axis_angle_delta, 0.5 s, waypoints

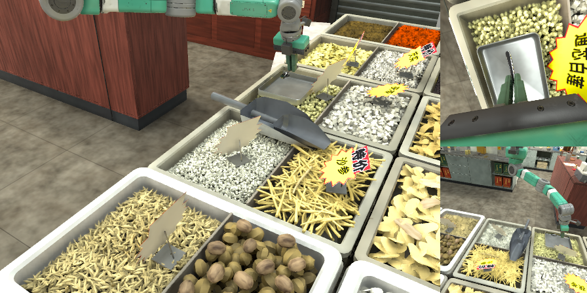R 542 480 56, 4 24 -97, 100 -1 4, 5. Base. Camera 1013 -739 596, -44 70 -57, 85 53 0

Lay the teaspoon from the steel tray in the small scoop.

position: 3.6 -6.4 5.5; rotation: 0.14 0.02 -0.99 20.3; gripper: 0.0
base: 0.0 0.0 0.0
